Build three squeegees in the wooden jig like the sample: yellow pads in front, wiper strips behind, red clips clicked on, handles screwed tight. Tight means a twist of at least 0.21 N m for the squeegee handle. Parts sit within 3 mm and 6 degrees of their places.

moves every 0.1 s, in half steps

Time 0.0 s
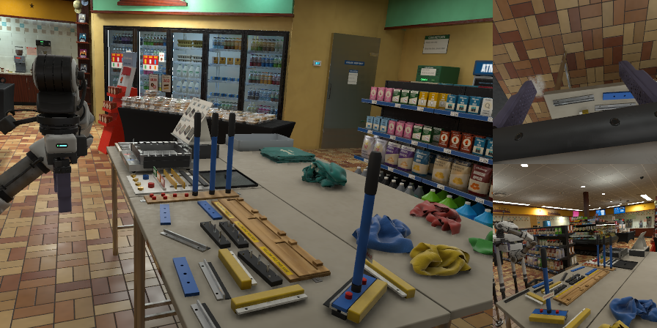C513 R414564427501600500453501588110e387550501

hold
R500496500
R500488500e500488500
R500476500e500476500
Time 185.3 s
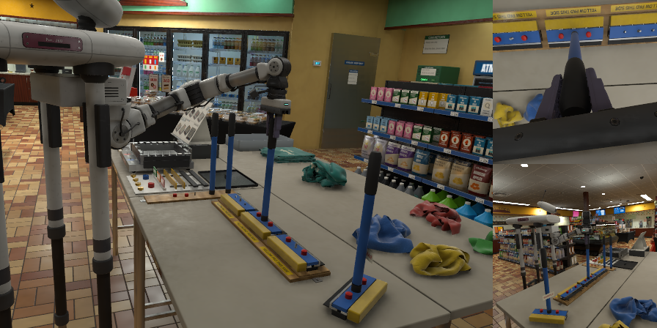C513 R524553588500600499454500589029e450524628

R500500500498626500500e498496500
R500500500498598500500
R500500500498552500500
hold
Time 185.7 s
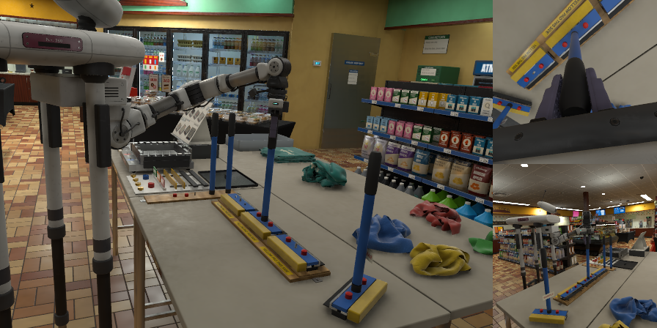C513 R525553588500600499509501600029e450525628

R500500498500502500500
hold
R500500500500500500511
hold
hold
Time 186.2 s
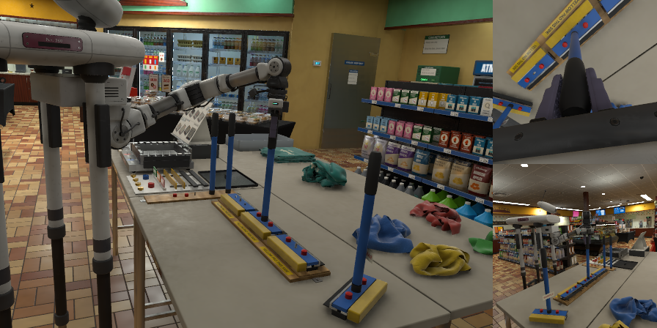C513 R525553588500600499509501600029e450525628

hold
hold
hold
R500500500500474500500
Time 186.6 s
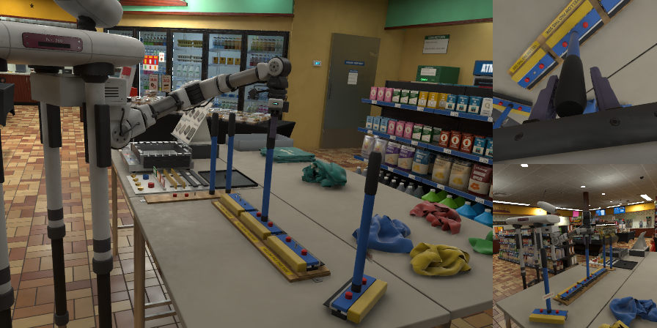C513 R525553588500600499509501600040e450525628

R500500500502428500500
R500498500502390500500
R500498500502378500500
R500500500502376502500
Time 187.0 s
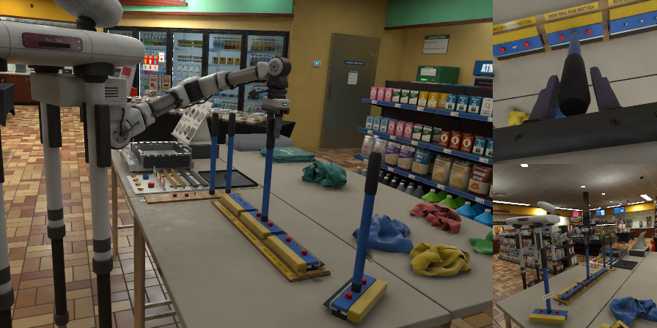C513 R525553588500600499447500585040e449521628

R500500500502376500500e487468494
R500500500502374500500
R500498502502374500500
R500498502500376500500e496490497
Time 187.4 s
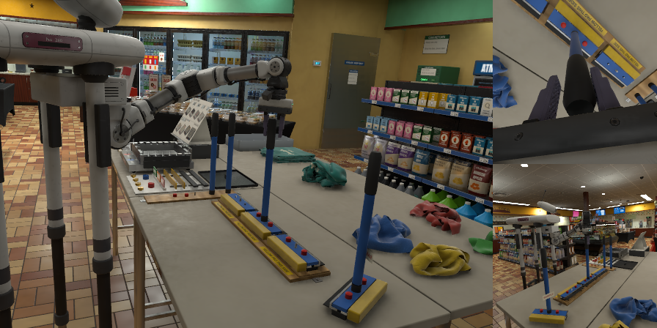C513 R525553588499600500401499513041e446515626

R500500500502376500500
R500502500502376500500e500504502
R500500498502376500500
R500500498502376500500e504510503
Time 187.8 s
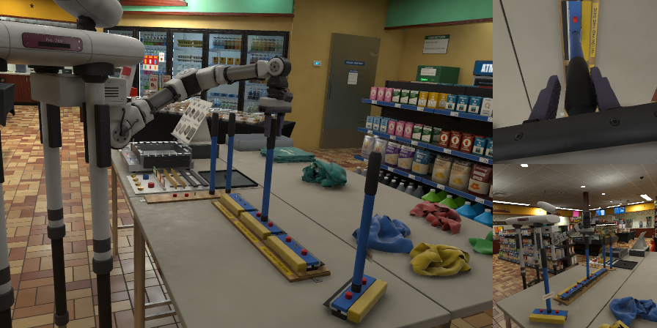C513 R525553588500600499426499433040e446514626

R500498500502376500500
R500500500502376500500e502504502
R500500502502376500500e500500502
R500502500502376500500e500500500
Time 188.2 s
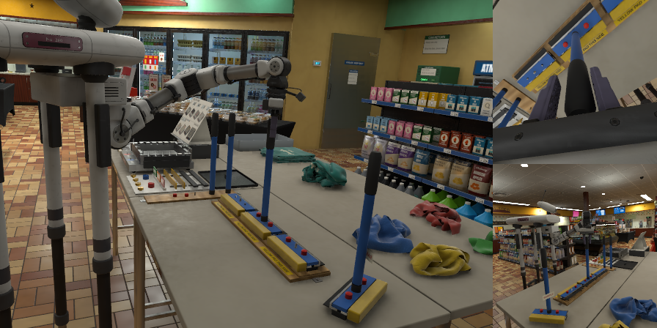C513 R525553588500600499504499400040e446515626

R500500500502376500500e500502500
R500498500502376500500e500500500
R500500500502374502500e502504500
R500500500502374502500
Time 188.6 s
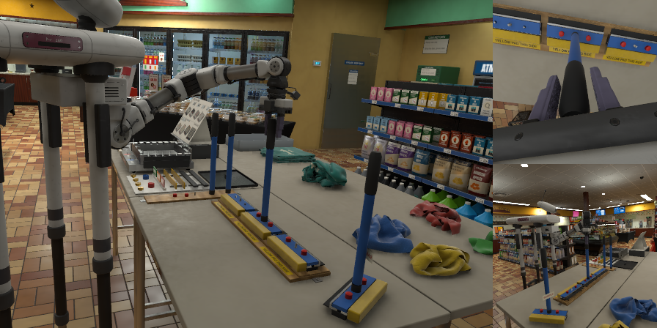C513 R525553588499600499579500439040e446515626

R500502500502376500500e500504502
R500498500502376500500
R500500500502376500500e498498500
R500500500502402500493e502504500
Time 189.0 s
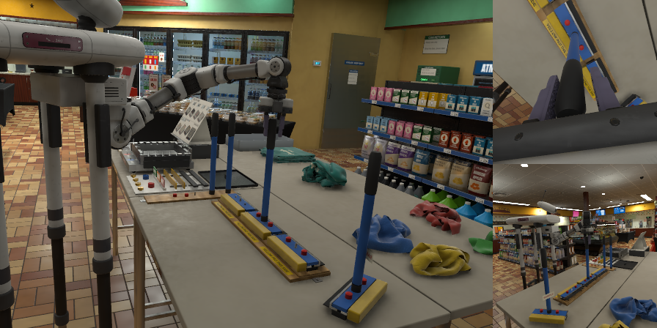C513 R525553588499600499598501521041e446513626

R500502498500448500500
hold
hold
hold
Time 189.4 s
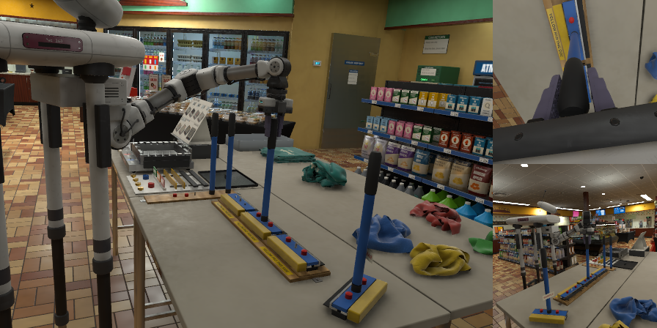C513 R525553588500600499590501543034e446515626

R500500500500500500493
hold
R500500500500500500493
hold
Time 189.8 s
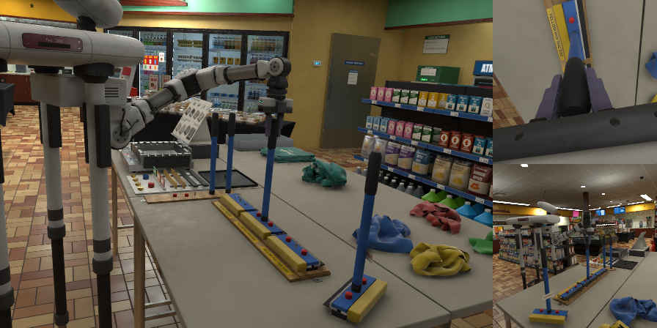C513 R525553588500600499590501543030e446515626

hold
R500500500500526500500
R500500500500572500500
R500500500500610500500
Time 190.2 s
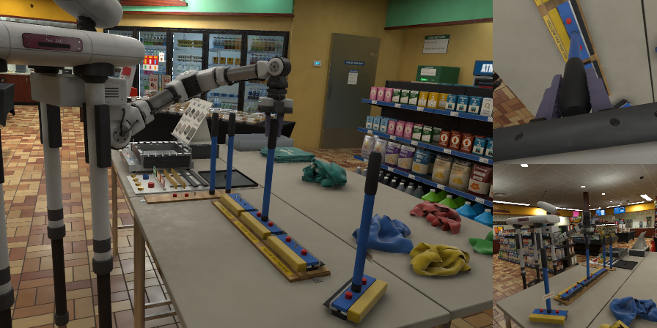C513 R525553588500600499599500513030e447516627

R500500500498624500500
R500500500498624500500e515532506
R500500500498624500500
R500500500498624500500
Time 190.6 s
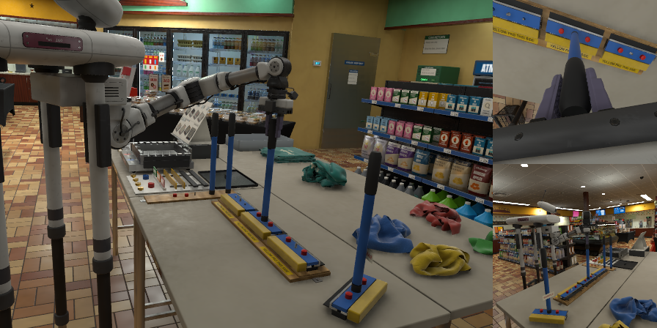C513 R525553588499600499573500432030e449522628

R500500500498624500500
R500500500498624500500e500504500
R500500500498624500500
R498500500498626500500e502504500
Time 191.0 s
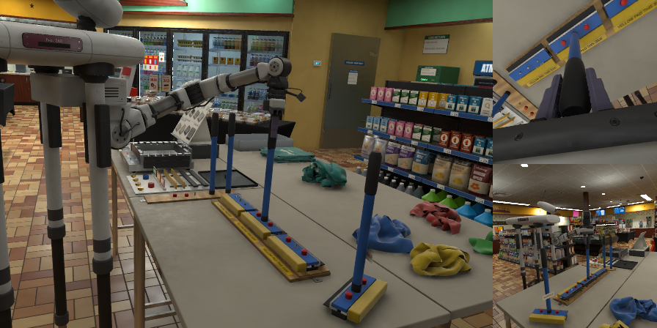C513 R525553588499600499495499400030e450524628

R500500500498626500500e498494500
R500500500498624500500
R500500500498624500500e500500500
R500500500498624500500e498494498
